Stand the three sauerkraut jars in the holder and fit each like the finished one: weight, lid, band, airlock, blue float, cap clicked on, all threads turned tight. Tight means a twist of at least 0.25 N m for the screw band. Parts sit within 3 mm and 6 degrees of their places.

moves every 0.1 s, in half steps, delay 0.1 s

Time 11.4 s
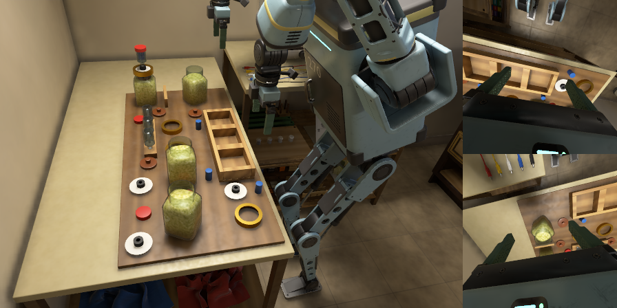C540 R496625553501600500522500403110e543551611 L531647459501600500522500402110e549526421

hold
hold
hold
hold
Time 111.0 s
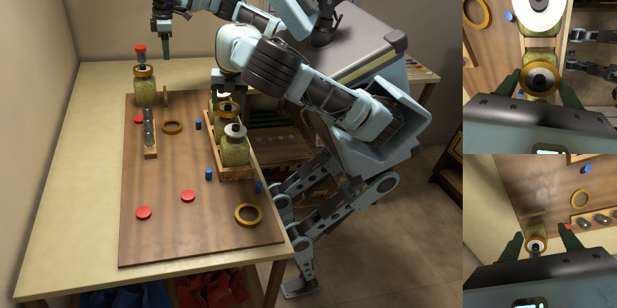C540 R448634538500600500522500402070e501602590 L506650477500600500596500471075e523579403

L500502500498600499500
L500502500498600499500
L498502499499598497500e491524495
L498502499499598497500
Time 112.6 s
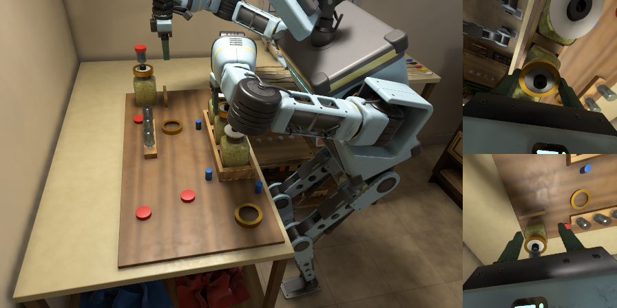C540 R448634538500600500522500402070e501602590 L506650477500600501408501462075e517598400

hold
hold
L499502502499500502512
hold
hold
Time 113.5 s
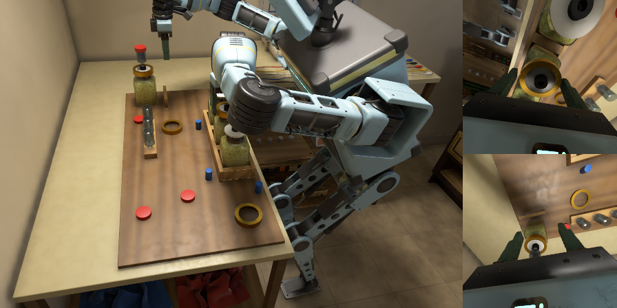C540 R448634538500600500522500402070e501602590 L506650477500600500411500454087e517596400

L501498498500420500500
L500500500500400500500
L500500500500392500500e507474504
L500500500501394503500
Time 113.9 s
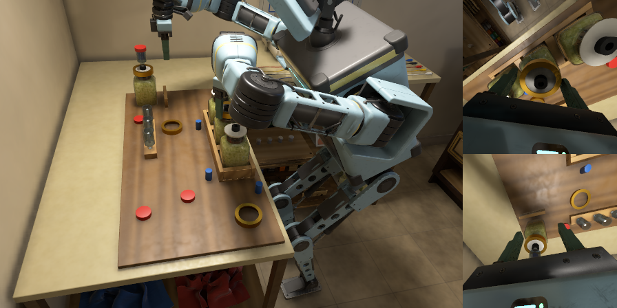C540 R448634538500600500522500402070e501602590 L506650477500600500463500407087e519592401

L500498500501394503500
L500500500502392501500e507478504
L500500500500392500500
L500500500500392500500e511470506
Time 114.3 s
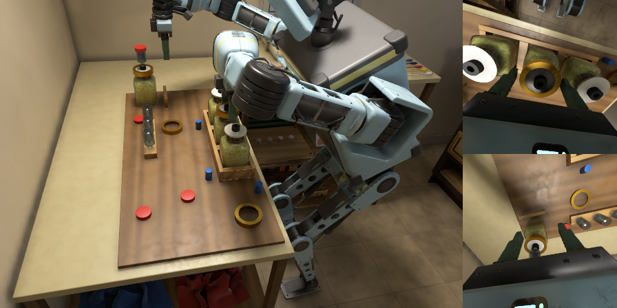C540 R448634538500600500522500402070e501602590 L506650477500600500542500409087e520587401

L500498500502392501500
L500500500502394501500
L500500500500392500500e512470508
L500498500500392500500
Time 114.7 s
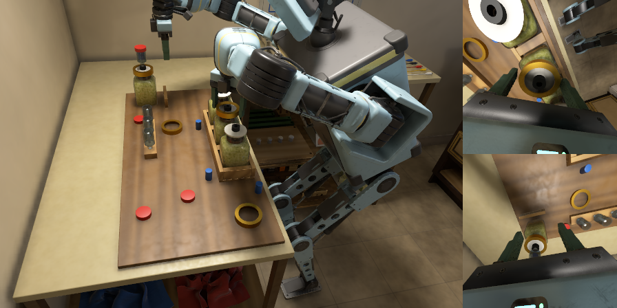C540 R448634538500600500522500402070e501602590 L506650477500600500595500469087e523581403

L500500500501392503500
L500502500501394503500e517466512
L500500500500394500500
L500498500500392500500
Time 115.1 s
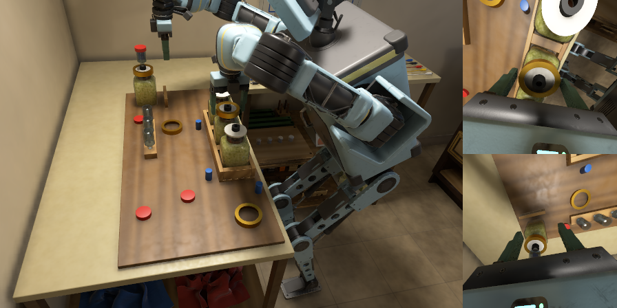C540 R448634538500600500522500402070e501603590 L506650477500600500582500558087e526573405

L500498500502392501500e522462518
L500500500502394501500
L500500500500394500500
L500498500500392500500
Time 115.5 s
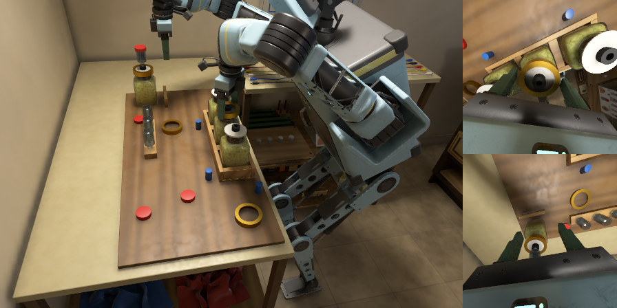C540 R448634538500600500522500402070e501602590 L506650477500600500513500599087e531566410

L500498500500392500500e529462528
L500500500502392501500
L500500500501396503500e515480518
L500500500500400500500e499500502
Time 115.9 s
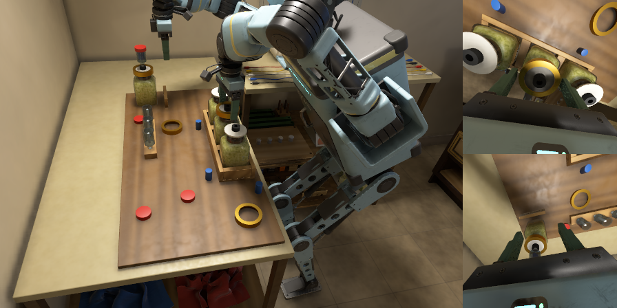C540 R448634538500600500522500402070e501602590 L506650477499600500437500578087e536559415

L500500500500412500500e489514490
L500500500500430500500e485520482
L500500500500460500500
L500500500500486500500
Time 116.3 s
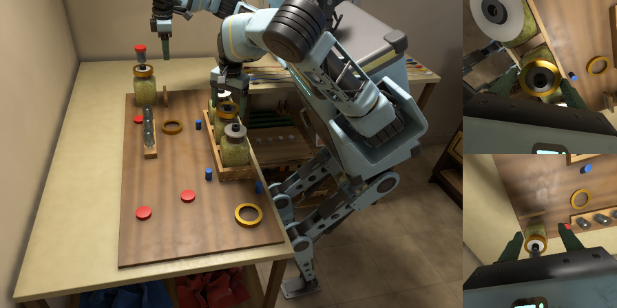C540 R448634538500600500522500402070e501602590 L506650477500600500411500545087e534562413

hold
L500500500500500500475
L500500500
hold
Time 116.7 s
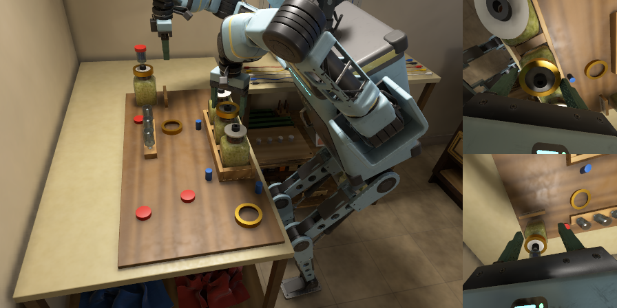C540 R448634538500600500522500402070e501602590 L506650477500600500410500544075e534561413

hold
hold
hold
L500500500500528500500e475534475
L502502501500558500500e452568453
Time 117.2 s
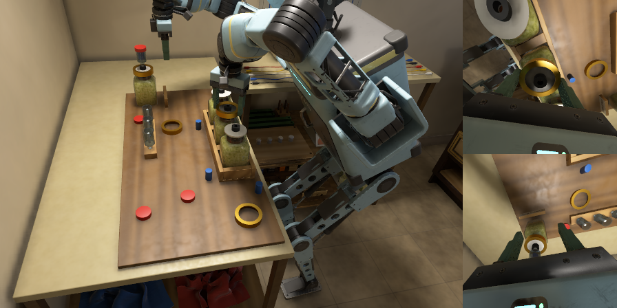C540 R448634538500600500522500402070e501602590 L506650477499600500418500557074e532564411

L500502500501582498500e450582454
L500502500499600497500
L500502500499606497500
L500502500499608497500
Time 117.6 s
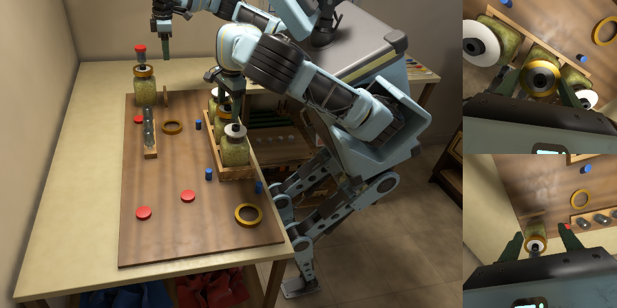C540 R448634538500600500522500402070e501602590 L506650477499600500469500595074e524578403

L500502500499606497500
L500504500498606499500
L500504500498608499500
L500504500498608499500e490524497
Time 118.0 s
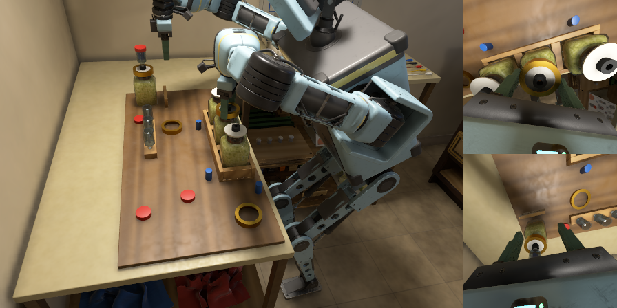C540 R448634538500600500522500402070e501602590 L506650477500600501556499583074e521585401

L500504500498608499500
L500504500498608499500
L500504500498606499500
L500504500497606501500
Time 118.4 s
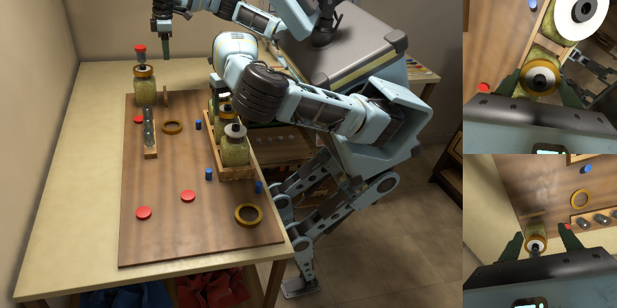C540 R448634538500600500522500402070e501602590 L506650477501600501599499516074e519591400

L501504503497608501500e493520502
L501504503500608500500
L501504503500608500500e496516501
L501504503500608500500e499502502
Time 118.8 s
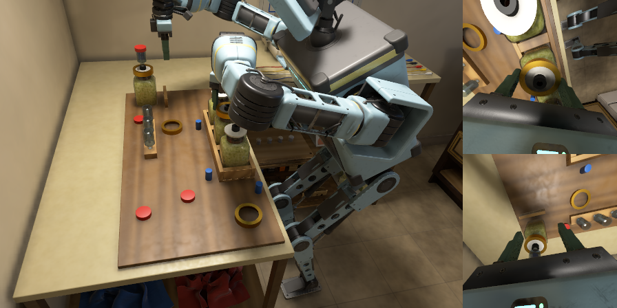C540 R448634538500600500522500402070e501602590 L506651477500600500584500446074e518596400

L501504503500606500500
L501504503500608500500
L501504503500608500500
L504504501500604500500e496518501
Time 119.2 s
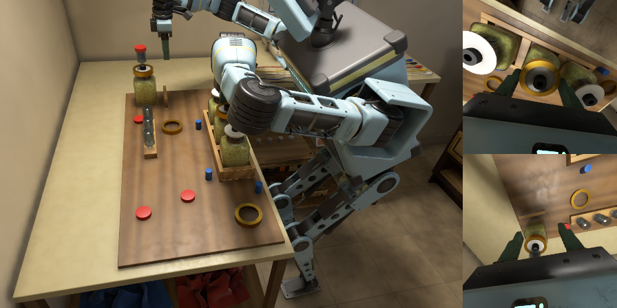C540 R448634538500600500522500402070e501603590 L506651477500600500509500400074e517599400

L504504501498590499500
L502504501499572497500
L502504501499558497500
L504502501498548499500
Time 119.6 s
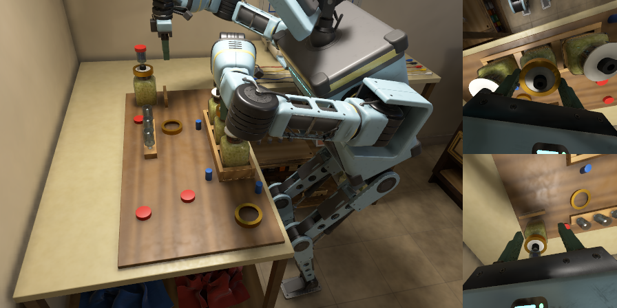C540 R448634538500600500522500402070e501602590 L506651477500600501462500408074e516602400

L504502501498538499500
L502504501498530499500
L502504501498528499500
L502504501498528499500e500500500
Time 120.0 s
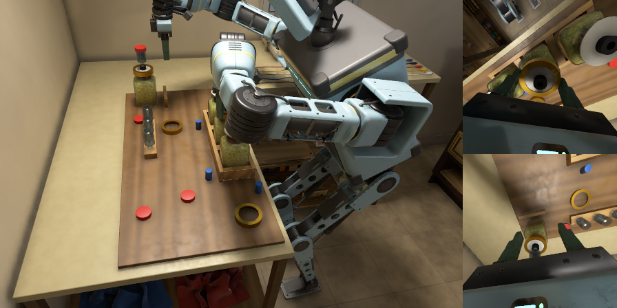C540 R448634538500600500522500402070e501602590 L506651477500600501440500420074e516603400

L502502501498528499500
L502502501498526499500
L500502500500522500500
L500502500500516500500
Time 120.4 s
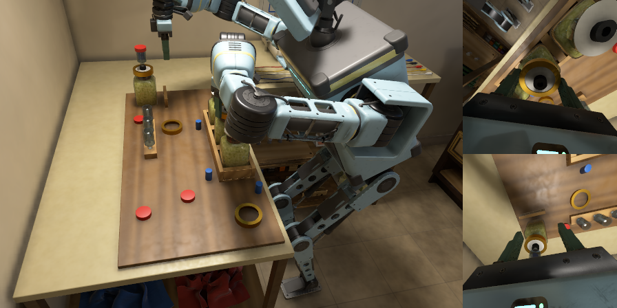C540 R448634538500600500522500402070e501602590 L506651477500600500427500431074e516603400

L500500500500498500500
hold
hold
hold
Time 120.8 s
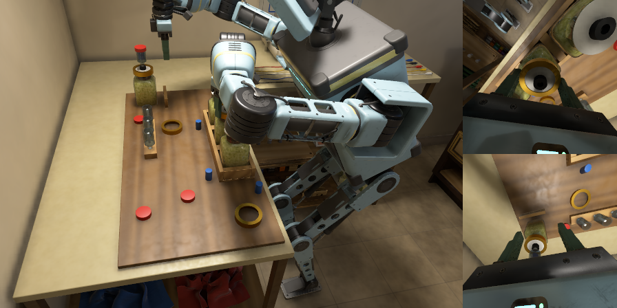C540 R448634538500600500522500402070e501602590 L506651477500600500427500431073e516603400

hold
L500500500500498500513
hold
hold
hold
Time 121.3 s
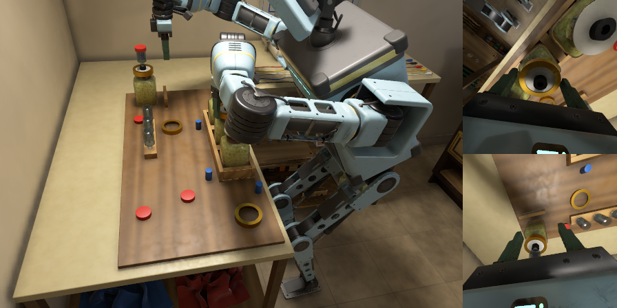C540 R448634538500600500522500402070e501602590 L506651477500600500428500431086e516603400

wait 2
L500478500
L501458496500496500500
L507456471500484500500
L513462441500472500500
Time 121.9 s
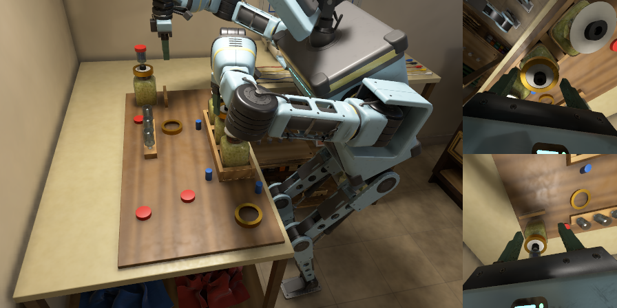C540 R448634538500600500522500402070e501602590 L506645476500600500430500429086e517600398

L518474420500466500500
L520484412500466500500
L522490408500466500500e544490416
L520492408500466500503
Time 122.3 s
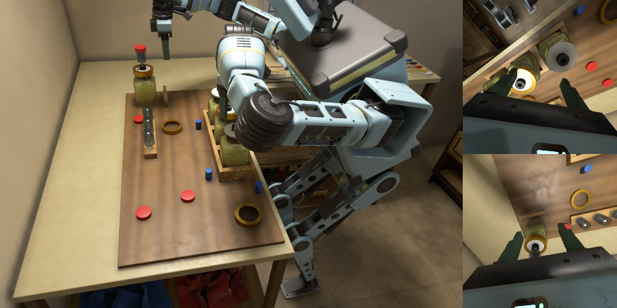C540 R448634538500600500522500402070e501602590 L511640455499600500453500412086e525598380

L520492408501466498500
L522492408499466497500
L520492406498464499500
L520494408500464500500e572506429
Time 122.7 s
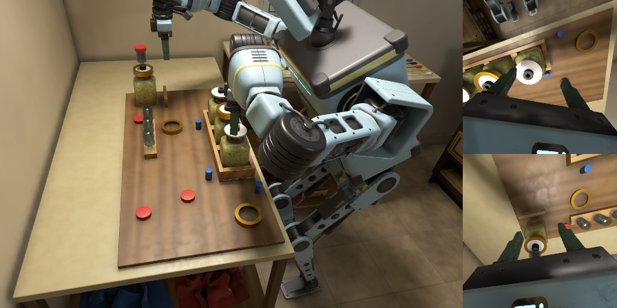C540 R448634538500600500522500402070e501602590 L515638434499600500479500402089e538599362

L522498408500466500500e577508432
L522504408498466499503e579510439
L518518411498466499500
L517534415501466498500
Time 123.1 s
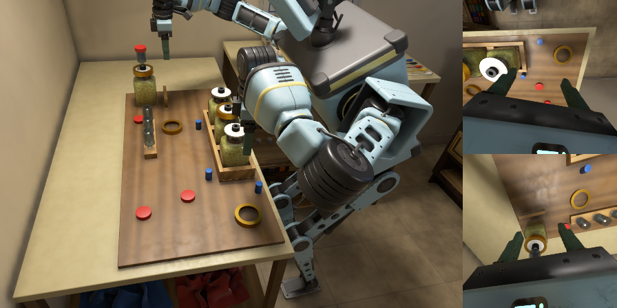C540 R448634538500600500522500402070e501602590 L519639417499600500502500400092e556602348

L515554427501466498500
L513570441500466500500
L509582459498466499500
L506588475498466499500e532528487
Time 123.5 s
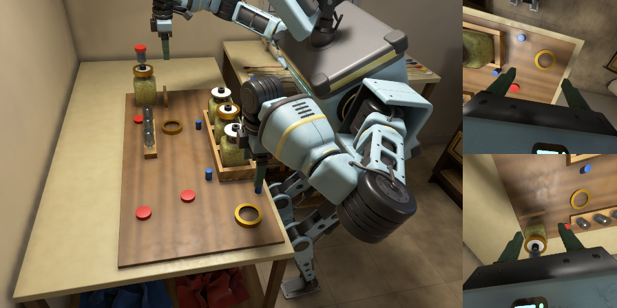C540 R448634538500600500522500402070e501602590 L522652402500600500528500404092e570611341

L502588488499468502500
L499582496499470502500
L501568498500476500500
L500548500500486500500
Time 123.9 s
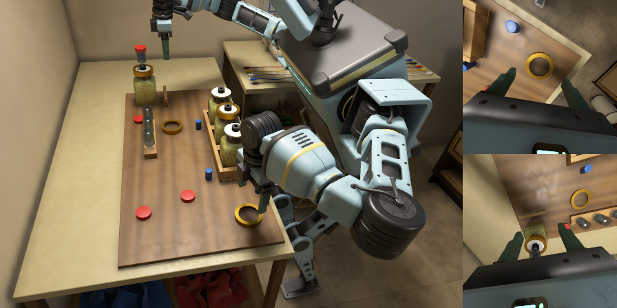C540 R448634538500600500522500402070e501602590 L522672399500600500552500414092e572617340

L500530500500494500500
L502516501
L500506500
L500502500
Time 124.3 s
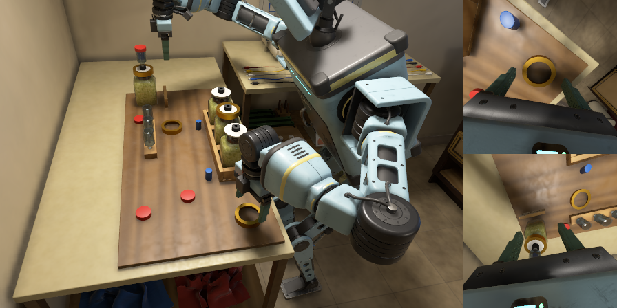C540 R448634538500600500522500402070e501602590 L523677399500600500554500416092e573619340

hold
hold
hold
L496520499
L494538500
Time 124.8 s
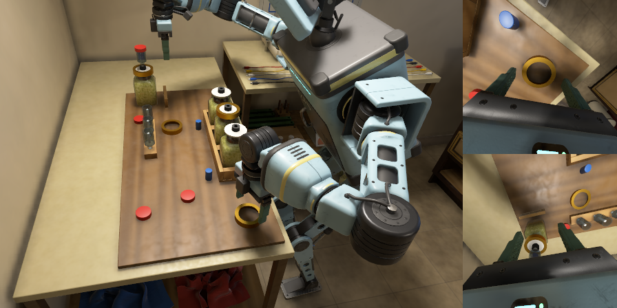C540 R448634538500600500522500402070e501602590 L522680399500600500554500416092e572620340

L496540499
L498532499
L500518500
L500506500
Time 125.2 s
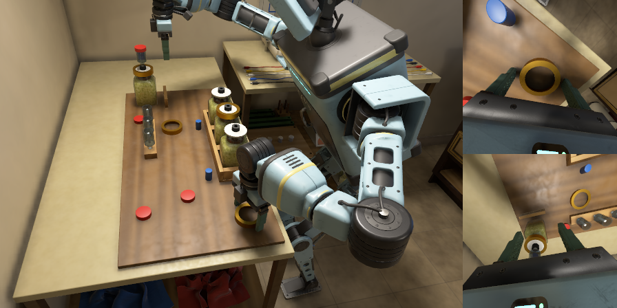C540 R448634538500600500522500402070e501602590 L522685399500600500554500416092e572623340

hold
L500500500500500500469
hold
hold
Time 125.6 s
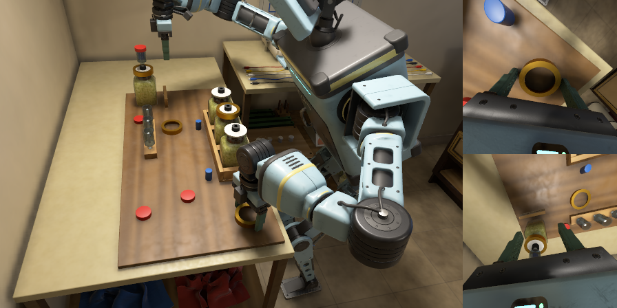C540 R448634538500600500522500402070e501602590 L522685399500600500554500416075e572623340

hold
hold
hold
L500482500500496500500
L499460502500490500500
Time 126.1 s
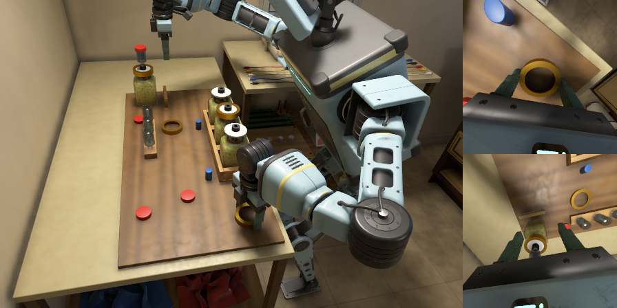C540 R448634538500600500522500402070e501602590 L522682399500600500556500417074e572622340

L499440502500480500500e498472499
L498424508500472500500
L494418525500466500500
L491422546500464500500
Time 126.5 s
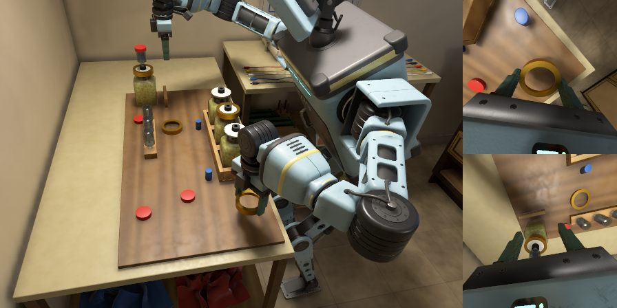C540 R448634538500600500522500402070e501603590 L521668402500600500570500429074e569616341

L489430560500464500500
L485436567500464500500
L484440568500464500500e431458538
L485442571500464500500e435454544
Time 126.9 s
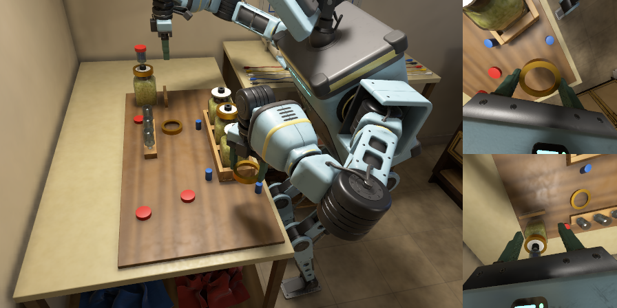C540 R448634538500600500522500402070e501602590 L518653416500600500587500451074e555608348

L485444573500464500500e438452547
L484446575500464500500
L484446575502464501500
L486450575502462501500
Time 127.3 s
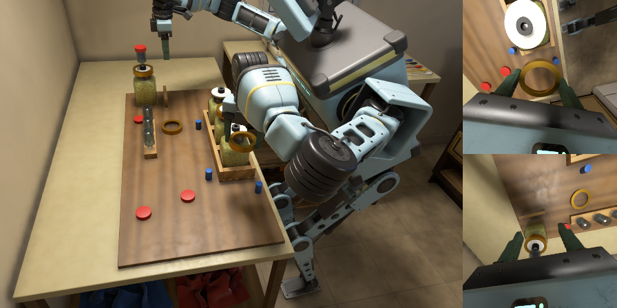C540 R448634538500600500522500402070e501603590 L515641432500600500597500477074e541598360

L483456577499464502500
L484468575499468502500
L487492559502474501500e472476548
L493514535502484501500
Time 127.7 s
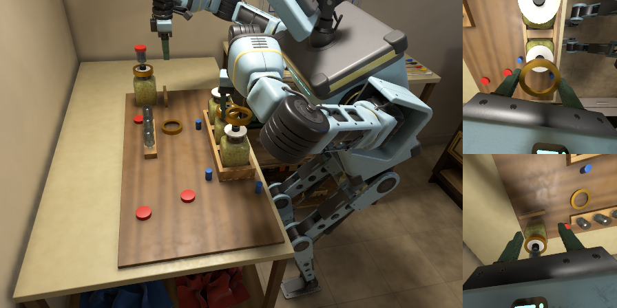C540 R448634538500600500522500402070e501603590 L512635449500600500600500503074e532590374

L497526516500492500500
L499528504
L500520500
L500512500
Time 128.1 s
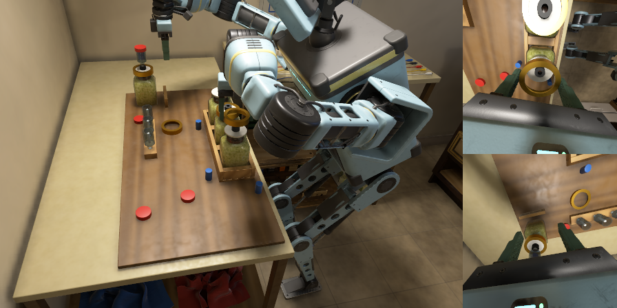C540 R448634538500600500522500402070e501603590 L511640450500600500600500505074e530592375

hold
hold
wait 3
L501510498
L501520496
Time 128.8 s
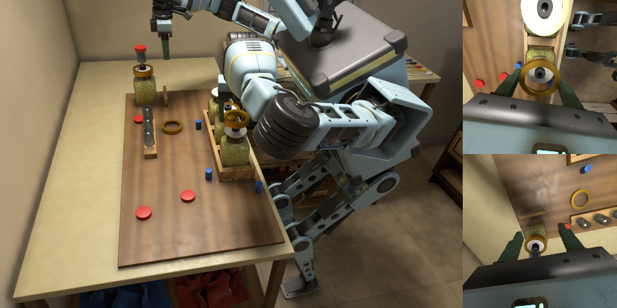C540 R448634538500600500522500402070e501603590 L512641450500600500600500505074e530593375

L501528498
L500530500
L500528500
L500522500
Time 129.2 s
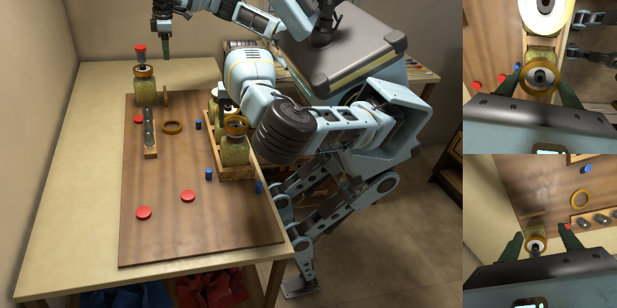C540 R448634538500600500522500402070e501603590 L512647450500600500600500505074e529596374

L500514500
L500510500
hold
hold
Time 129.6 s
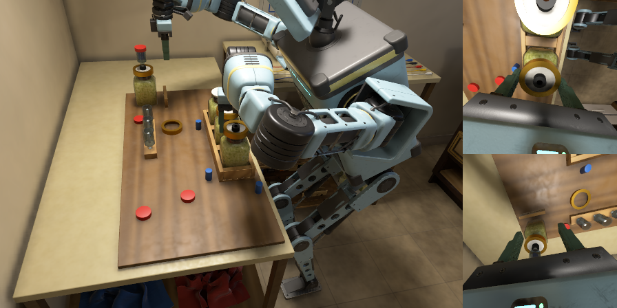C540 R448634538500600500522500402070e501603590 L512650449500600500600500505074e529597374

L498502499500526500500
L498504499500556500500e498508499
L500504500500580500500
L500504500500596500500
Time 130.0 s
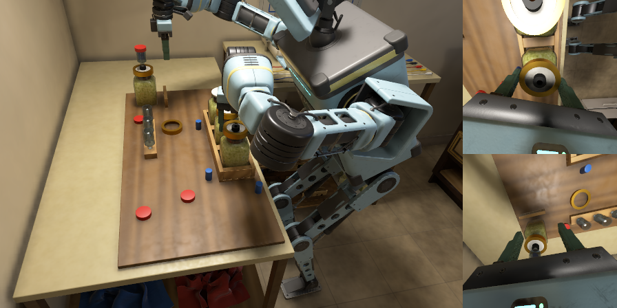C540 R448634538500600500522500402070e501602590 L512650449500600500595500468074e529599374

L500504500500602500500e496518499
L500504500500604500500
L500504500501604498500
L500504500501606498500e496518501
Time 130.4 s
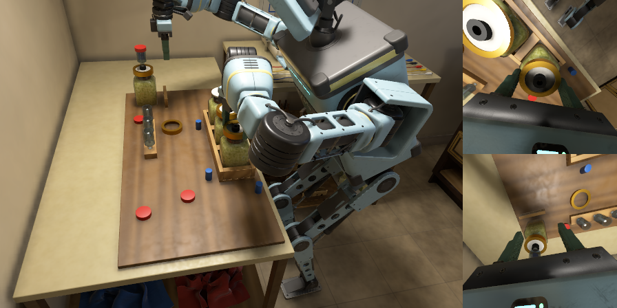C540 R448634538500600500522500402070e501602590 L512650450500600500545500411074e528603374

L500504500499606497500
L500504500498606499500
L500504500498604499500e496518501
L500504500498604499500
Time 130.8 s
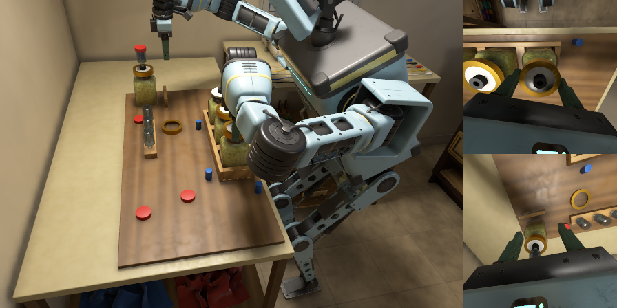C540 R448634538500600500522500402070e501602590 L511650450500600500468500405074e527607374

L500504500498606499500e497510503
L501504498498602499500
L501504498498588499500
L500504500498566499500
